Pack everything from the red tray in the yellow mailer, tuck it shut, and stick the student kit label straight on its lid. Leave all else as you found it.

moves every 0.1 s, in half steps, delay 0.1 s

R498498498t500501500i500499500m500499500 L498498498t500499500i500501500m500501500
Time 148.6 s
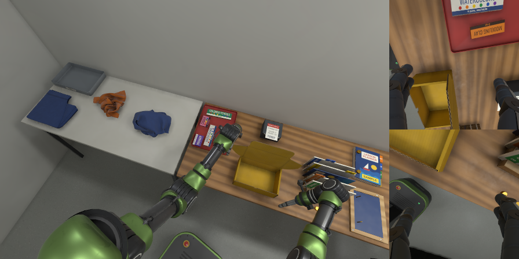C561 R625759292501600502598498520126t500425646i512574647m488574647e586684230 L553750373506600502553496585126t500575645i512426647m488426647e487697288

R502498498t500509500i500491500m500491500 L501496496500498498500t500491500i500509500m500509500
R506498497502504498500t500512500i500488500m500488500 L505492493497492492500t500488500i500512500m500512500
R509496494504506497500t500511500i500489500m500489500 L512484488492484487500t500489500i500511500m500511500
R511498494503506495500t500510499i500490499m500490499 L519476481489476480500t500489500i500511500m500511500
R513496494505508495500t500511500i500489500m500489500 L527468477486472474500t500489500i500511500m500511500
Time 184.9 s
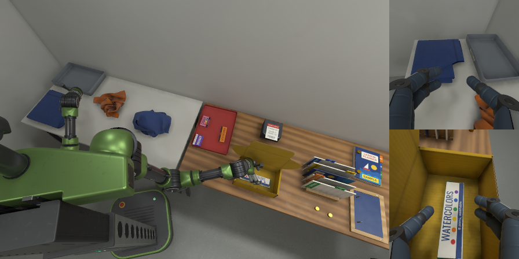C561 R590779334561576478481487403066t500458646i512541647m488541647e469751318 L302742454429558541550500586040t500529645i512472647m488472647e330747337

R385454515501476492500
R374466524502466488500
R378476536502460486500
R389484550503456483500
R401490565503454483500
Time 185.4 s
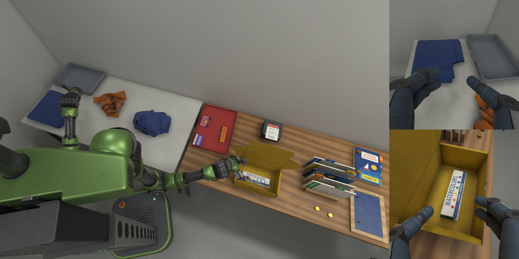C561 R568771339569572491499488401067t500458646i512541647m488542647e450756316 L302742454429558541550500586040t500529645i512472647m488472647e330747337

R411496577505454483500
R419502586506454485500
R426506593508452485500
R432510596508452485500
R437514601508452487500
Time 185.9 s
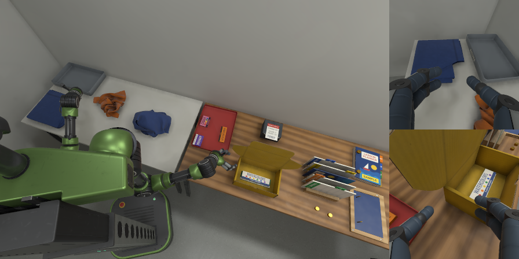C561 R551771356576563517530490405067t500458646i512541647m488542647e433756314 L302742454429558541550500586040t500529645i512472647m488472647e330747337

R440518603506452489500
R442522607507450491500
R445524608505450493500
R449524612503450495500
R453524613502450498500
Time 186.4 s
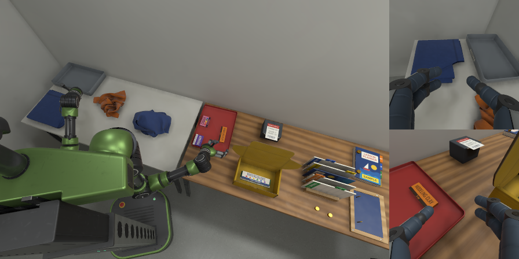C561 R538775380568556546561490422067t500458646i512541647m488542647e431756312 L302742454429558541550500586040t500529645i512472647m488472647e330747337

R456524615502450498500
R460524616500450500500
R460524618498450500500
R463522620496450499500
R465522621496450499500
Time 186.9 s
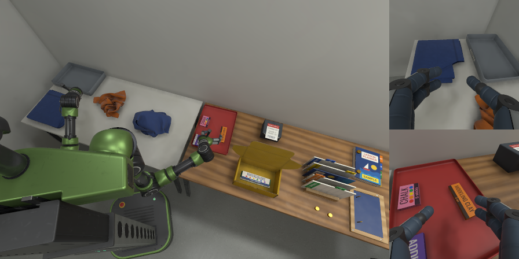C561 R529781405549556566584488447067t500458646i512541647m488542647e442756317 L302742454429558541550500586040t500529645i512472647m488472647e330747337

R465522621498452498500
R465524621498458498500
R466524617498466498500
R472522600498478498500
R478518577
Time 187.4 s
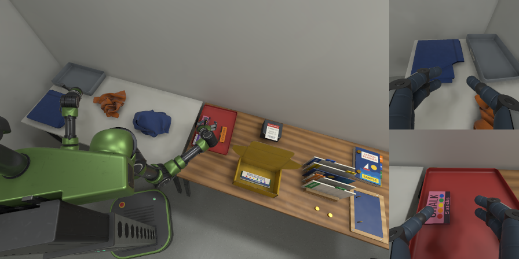C561 R522786430530557576595486472067t500458646i512541647m488542647e455754328 L302742454429558541550500586040t500529645i512472647m488472647e330747337

R485512545
hold
hold
hold
hold
R500512498502498500500
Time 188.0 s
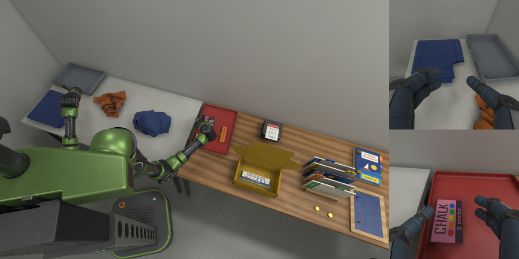C561 R521788435529558576596486474067t500458646i512541647m488542647e456753331 L302742454429558541550500586040t500529645i512472647m488472647e330747337

R500526498502496498500
R500536498
R502536498
R507524495
R513512492
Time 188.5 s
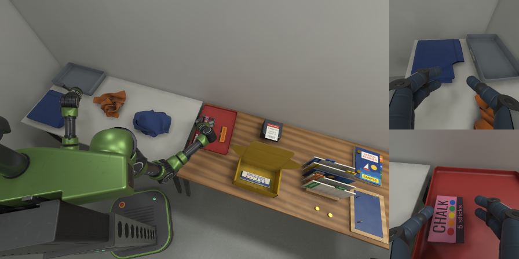C561 R521793436528557577596485476067t500458646i512541647m488542647e457753331 L302742454429558541550500586040t500529645i512472647m488472647e330747337

R519502491
R519504491
R509510494
R498518498
hold
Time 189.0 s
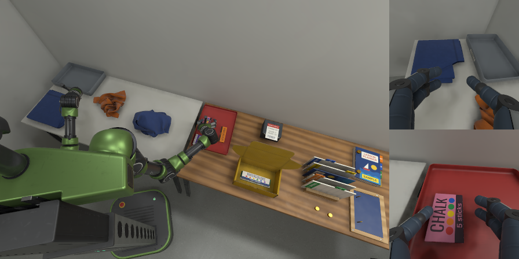C561 R524794435528556578596486476068t500456646i512541647m488542647e459752332 L302742454429558541550500586040t500529645i512472647m488472647e330747337

R494516499i500496500m500496500
Ri500488500m500488500
Rt500499500
Rt500502500i500500499m500500499
Rt500508499i500499499m500499499
